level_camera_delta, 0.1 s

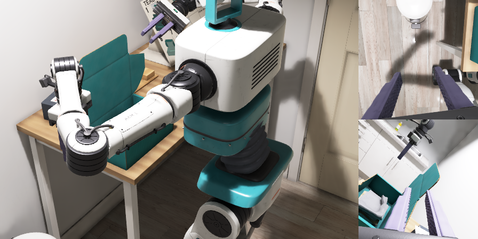R -106 800 1663, -55 15 -82, -74 -55 39, 28. L -288 908 1158, 0 100 0, 45 1 89, 64. Base. Camera 1106, 0 57 82, 100 0 0

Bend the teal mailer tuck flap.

R489500494489502490500 L500500500500500500500 B500500500
